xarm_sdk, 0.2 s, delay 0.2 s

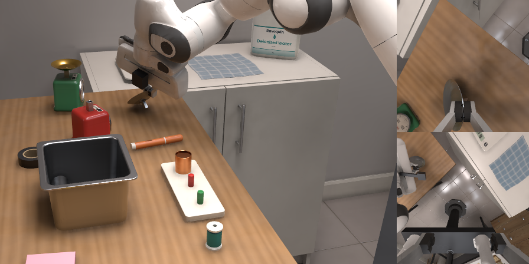R 667 -155 345, 0 0 -100, 0 -100 0, 80. L 769 70 56, 18 -26 -95, -96 17 -23, 2. Camera 152 1243 601, 34 -83 -45, -92 -39 3
right.set_servo_cartesian([667.2, -154.5, 345.3, -180.0, 0.0, 0.0])
right.set_gripper_position(850)
left.set_servo_cartesian([769.4, 70.3, 55.6, -166.2, -12.5, -103.2])
left.set_gripper_position(17)

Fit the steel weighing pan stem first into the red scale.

right.set_servo_cartesian([666.9, -154.6, 345.6, -180.0, 0.0, 0.0])
left.set_servo_cartesian([769.5, 84.7, 102.3, -160.3, -13.5, -93.1])
left.set_gripper_position(4)
